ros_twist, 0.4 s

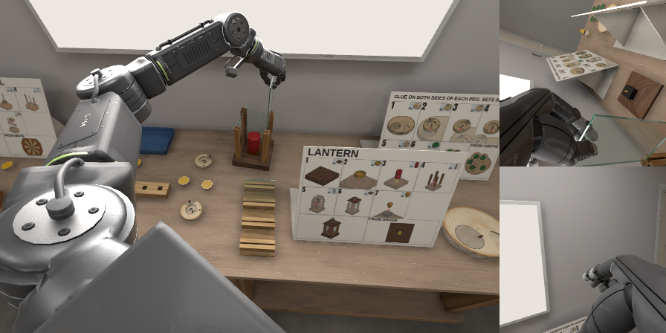R 509 -215 745, 37 69 -62, 92 -19 33, 81, tips 13 -10 103, 18 89 104, 3 89 105, -11 90 102, -24 88 86. L 638 384 328, 39 19 -90, -48 88 -2, 0, tips 13 -33 105, 21 -44 106, 6 -45 105, -8 -35 48, -18 -35 44. Base. Head 39 51. Camera 114 48 705, 49 39 -78, 62 -78 0

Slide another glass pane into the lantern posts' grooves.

right_twist: {linear: {x: 0.001, y: 0.000, z: 0.000}, angular: {x: 0.00, y: 0.00, z: 0.00}}
right_gripper: {position: 0.081}
right_thumb: {thumb_x: 0.000, thumb_y: 0.000, thumb_z: 0.000}
right_index: {index_x: 0.000, index_y: 0.000, index_z: 0.000}
right_middle: {middle_x: 0.000, middle_y: 0.000, middle_z: 0.000}
right_ring: {ring_x: 0.000, ring_y: 0.000, ring_z: 0.000}
right_little: {little_x: 0.000, little_y: 0.000, little_z: 0.000}
left_twist: {linear: {x: 0.001, y: 0.001, z: -0.014}, angular: {x: 0.00, y: -0.01, z: 0.00}}
left_gripper: {position: 0.000}
left_thumb: {thumb_x: 0.000, thumb_y: 0.000, thumb_z: 0.000}
left_index: {index_x: 0.000, index_y: 0.000, index_z: 0.000}
left_middle: {middle_x: 0.000, middle_y: 0.000, middle_z: 0.000}
left_ring: {ring_x: 0.000, ring_y: 0.000, ring_z: 0.000}
left_little: {little_x: 0.000, little_y: 0.000, little_z: 0.000}
cmd_vel: {linear: {x: 0.000, y: 0.000}, angular: {z: 0.000}}
head: {pan: 0.00, tilt: 0.00}
